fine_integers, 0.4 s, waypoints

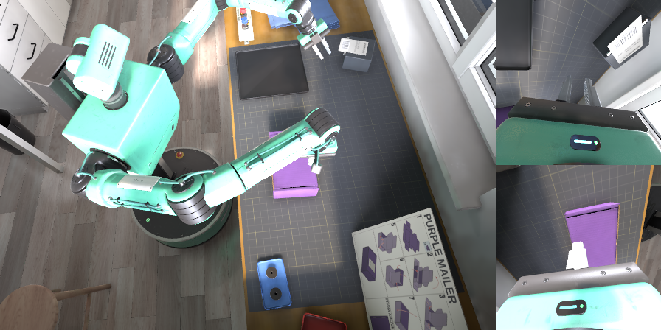R 681 46 201, -1 0 -100, -93 -37 1, 0. L 605 560 132, 58 -4 -81, 68 57 46, 24. Base. Camera 700 -398 1101, -21 37 -90, 94 33 -8
68124,4560,20136,25958,-17559,-134,0,60544,55970,13195,11896,22567,3356,2418,0,0,0

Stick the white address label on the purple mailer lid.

68077,4558,20129,25962,-17578,-71,46,59274,63422,13577,14578,18851,7120,2918,-4,5,3
